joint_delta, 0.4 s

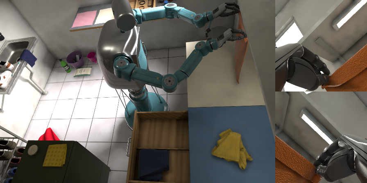R joints 83 23 -68 79 -34 -50 91, 758 -129 1236, 96 -2 -27, 27 0 96, 0, tips 12 45 122, 22 54 125, 4 56 125. L joints 87 19 -74 75 -33 -52 96, 761 93 1236, 96 -1 -27, -27 1 -96, 0, tips 15 -43 123, 24 -54 125, 4 -55 125. Torso joints 299. Base. Camera 462 -1066 2121, -24 56 -79, 97 8 -24

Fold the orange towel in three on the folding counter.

R513478490437477527540500t506525487i498481491m501491495 L503475503435469532534500t504474486i495519490m501510495 B500500500
